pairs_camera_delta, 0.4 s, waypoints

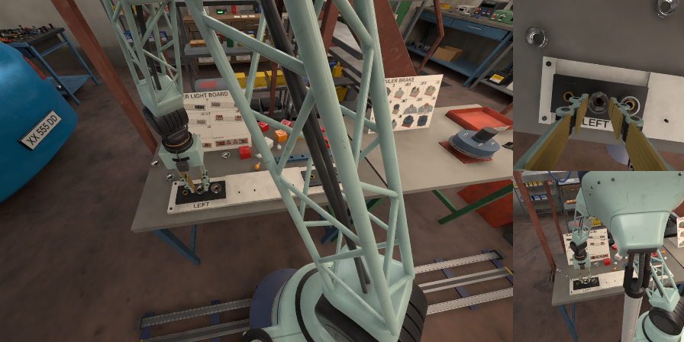R -248 63 732, 0 63 77, 99 -12 10, 44. Base. Camera 675, 0 -64 -77

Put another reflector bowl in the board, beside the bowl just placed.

position x=+1 y=+7 z=+9 rotation rx=+0.5 ry=+0.3 rz=+0.4 grip=-8
